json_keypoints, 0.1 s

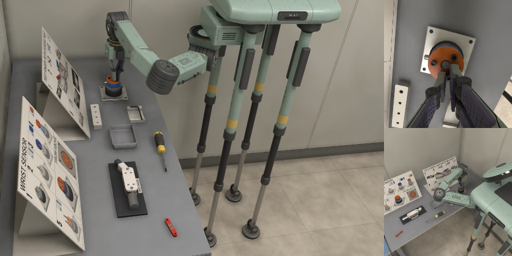R 566 -75 102, 0 0 -100, -97 -23 0, 5. Base. Camera 815 1570 1075, -28 -76 -59, -96 27 11
{"arm": {"points": [565.6, -74.4, 221.6, 578.3, -71.8, 101.6, 553.5, -77.5, 101.6]}, "base": [0.0, 0.0, 0.000]}

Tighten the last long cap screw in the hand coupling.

{"arm": {"points": [565.5, -76.0, 220.6, 578.4, -79.4, 100.6, 553.3, -71.3, 100.6]}, "base": [-0.2, 0.1, 0.000]}
